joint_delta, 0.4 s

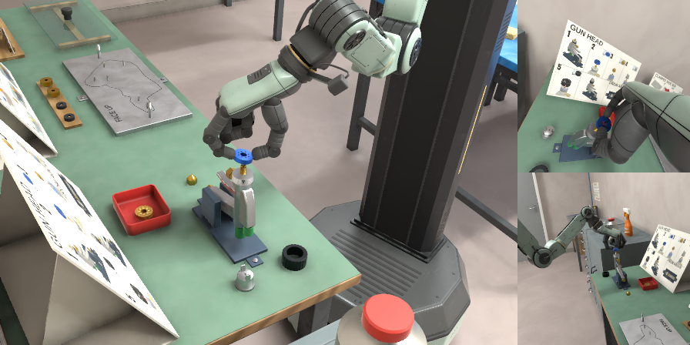R joints -9 22 101 -30 -93 46, 691 5 189, 9 0 -100, 70 -71 7, 13, tips 23 34 129, 24 78 131, 8 54 76, -13 51 68. Torso joints 684. Base. Camera 1302 503 747, -64 -48 -60, -63 77 5

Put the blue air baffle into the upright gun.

R503528460508467476487t501506497i501493497m500499501r500499500 B500500500
